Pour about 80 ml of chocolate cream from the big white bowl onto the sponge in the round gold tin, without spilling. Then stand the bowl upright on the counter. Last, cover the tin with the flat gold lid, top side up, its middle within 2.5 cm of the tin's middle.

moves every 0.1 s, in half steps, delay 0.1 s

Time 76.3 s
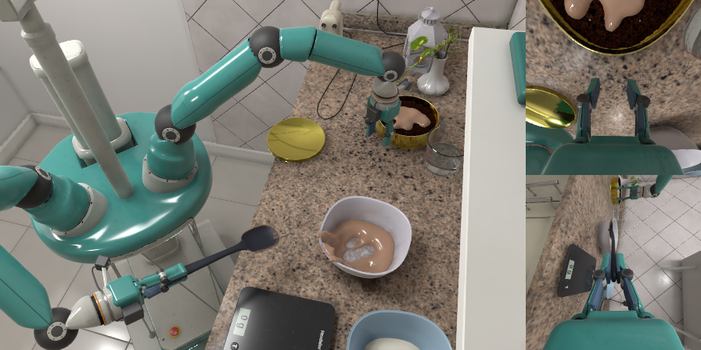C551 R441705351581523554520403513007e349650358 L557731463500600499566499425044e488660471

L434448434491502505500
L432450433491502505500
L432454433491502505500
L432456433491502505500
L431456431492502507500
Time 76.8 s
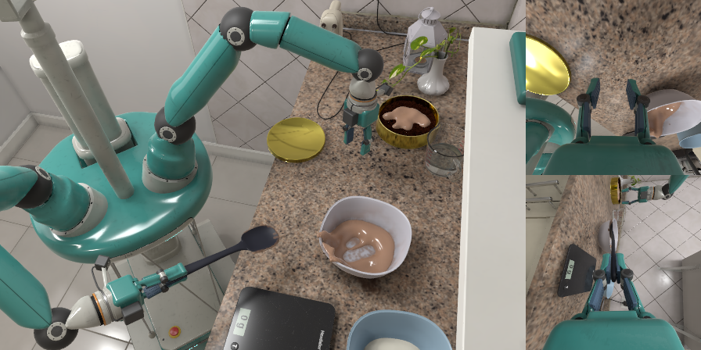C551 R440705351581523554520403513007e349650358 L539718444497600492565496424044e474645469

L431458431494502506500
L430460430494502506500
L430462430494502506500
L428464431495502507500
L428468431495504507500
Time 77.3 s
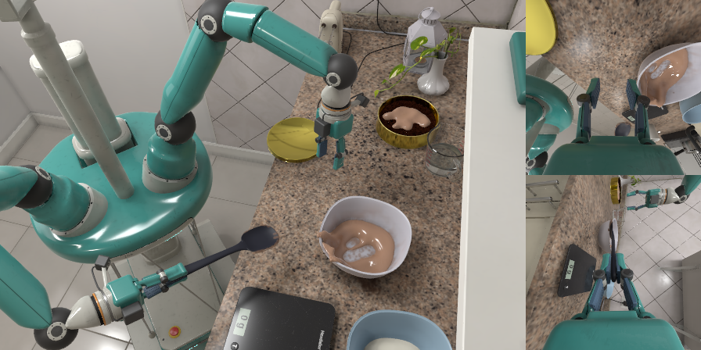C551 R441705351581523554520403513007e349650358 L520708425493599487563495423044e463638468

L429470428494504506500
L429470428497502506500
L427472429497502506500
L426476427497504506500
L426478427497504506500
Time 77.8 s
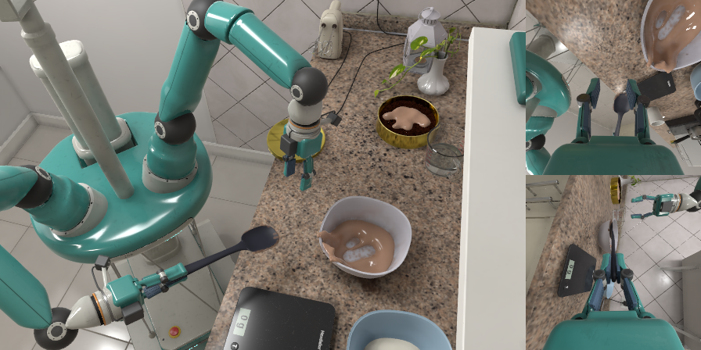C551 R441705351581523554520403513007e349650358 L500700405487598484561495421044e458635466

L428478426499504505500
L428482426499504505500
L426484427499504505500
L426486427499504505500
L426490427499504505500
